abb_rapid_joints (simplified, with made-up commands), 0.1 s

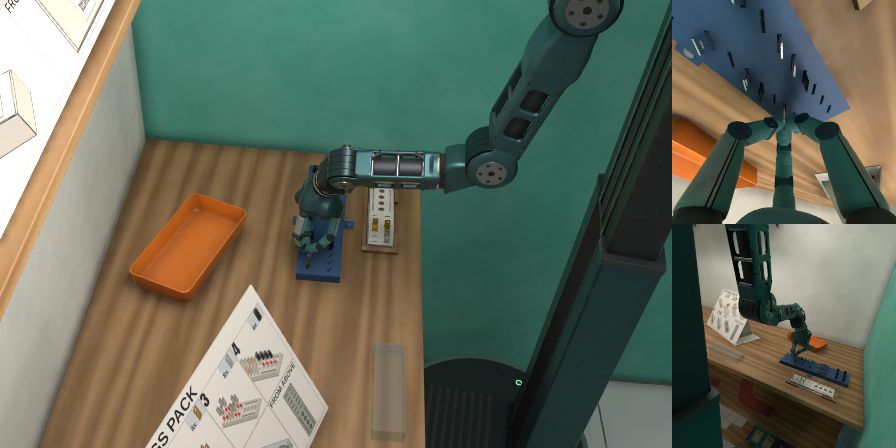R joints -5 7 77 -29 -62 -99, 475 18 48, 13 22 -97, -47 87 13, 0, tips 0 -7 152, 7 4 153, -5 3 151. Torso joints 845. Base. Camera 266 1198 1292, 9 -71 -70, -98 -19 6
MoveAbsJ [-5.0,6.7,76.8,-28.7,-62.5,-99.4], v10, fine, tool0;
g_MoveTo 0.0;
Set_thumb [0.0,-7.4,152.5];
Set_index [6.9,4.0,152.5];
Set_middle [-4.6,2.6,150.7];
Set_torso [845.0];
Set_base [0.0,0.0,0.0];

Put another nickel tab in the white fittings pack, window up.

MoveAbsJ [-5.0,5.6,82.5,-28.3,-67.7,-99.4], v300, fine, tool0;
Set_thumb [0.0,-1.3,149.1];
Set_index [-1.2,-0.8,147.7];
Set_middle [-1.1,0.7,149.2];
